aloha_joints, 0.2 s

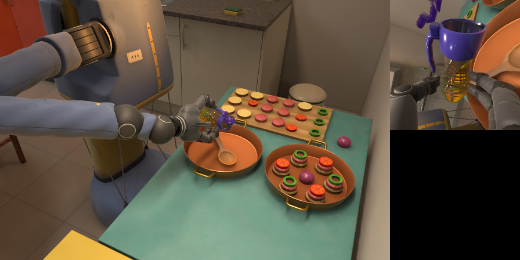R joints 115 71 -121 126 -14 36 -118, 601 -137 107, -2 93 -35, 25 -34 -91, 50, tips 0 -38 176, 15 34 178, -15 36 178. Torso joints 447. Base. Camera 1136 -894 729, -51 63 -59, 78 62 0
[2.003, 1.244, -2.116, 2.205, -0.250, 0.629, -2.059, 0.33, 0.000, -0.038, 0.176, 0.015, 0.034, 0.178, -0.015, 0.036, 0.178, 0.447, 0.000, 0.000, 0.000]

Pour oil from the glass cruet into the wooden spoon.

[1.995, 1.247, -2.114, 2.205, -0.241, 0.633, -2.043, 0.23, 0.000, -0.016, 0.170, 0.015, 0.015, 0.173, -0.015, 0.017, 0.173, 0.447, 0.000, 0.000, 0.000]
